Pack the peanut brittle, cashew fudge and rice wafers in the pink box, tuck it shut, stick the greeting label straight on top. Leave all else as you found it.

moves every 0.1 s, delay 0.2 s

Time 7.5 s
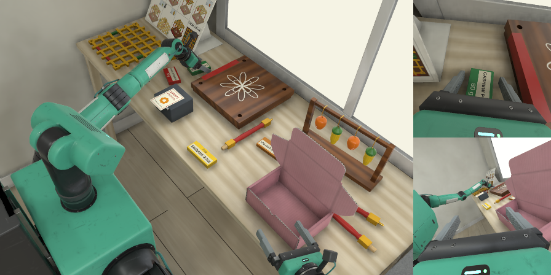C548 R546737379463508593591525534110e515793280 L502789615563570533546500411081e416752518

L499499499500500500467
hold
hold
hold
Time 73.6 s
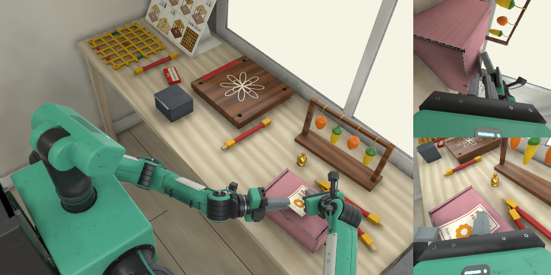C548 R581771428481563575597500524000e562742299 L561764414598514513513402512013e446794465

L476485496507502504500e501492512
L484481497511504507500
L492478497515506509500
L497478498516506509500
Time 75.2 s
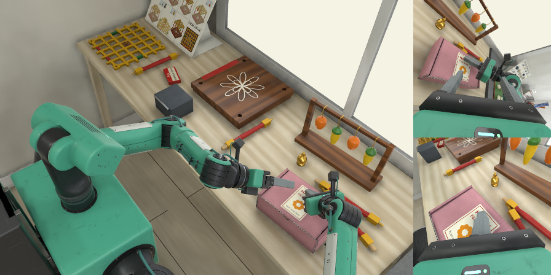C548 R581771428481563575597500524000e562742298 L554737413588546512544429445088e470755481

L499499500
R498499500
R498492500
R492489494
R481492482
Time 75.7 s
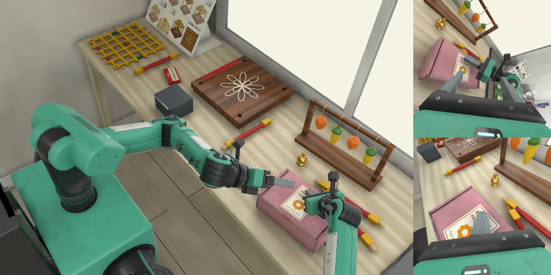C548 R581770428481564575597500524000e562741299 L554737413588545512544429445088e470755481

R478502479
R486511487
R494513496
hold
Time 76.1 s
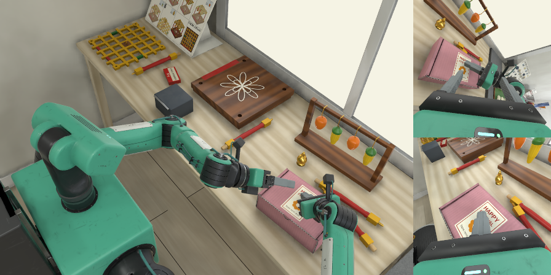C548 R574769421482564575597500524000e560741291 L554737413588545512544429445088e470755481

hold
hold
hold
hold
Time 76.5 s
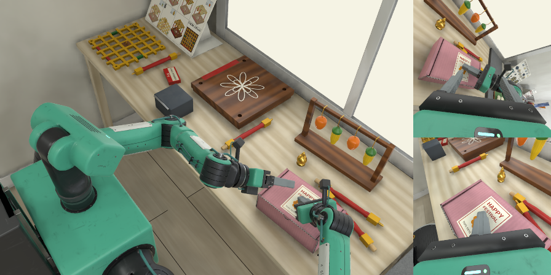C548 R574771421481563575597500524000e559741291 L554737413588545512544429445088e470755481

R499501500
R499495500
R492492494
R480492483
R478499478
R486508486
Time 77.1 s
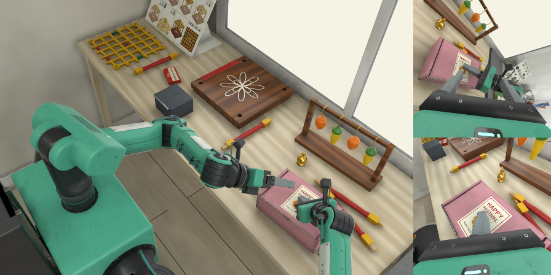C548 R572769419481564575597500524000e558739287 L554737413588545512544429445088e470755481

R495512496
hold
hold
hold
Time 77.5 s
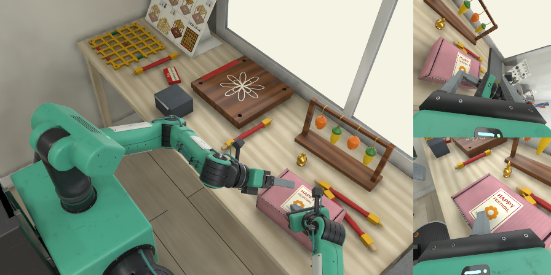C548 R567771414482563575597500524000e556739283 L554737413588545512544429445088e470755481

R499495501
R498486498
R496478484
R494477466500501500540
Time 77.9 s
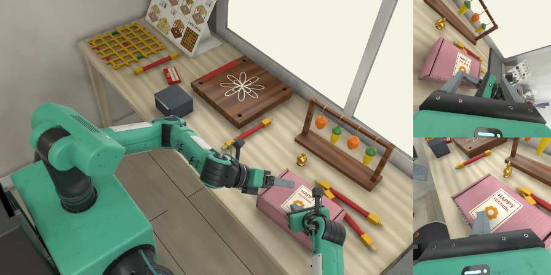C548 R567769414481564575597500524000e557739283 L554738413588546512544429445088e470755481

R493481453501501500540
R492489449501501500540
R495501450500500500540
R499510452499499500540
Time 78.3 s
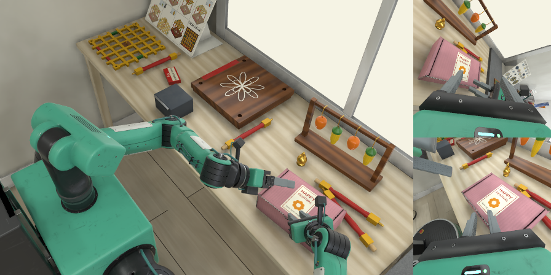C548 R564762397483563575597500523043e548731267 L554737413588545512544429445088e470755481

R502512460499498500524
R503510471
R502506485
hold
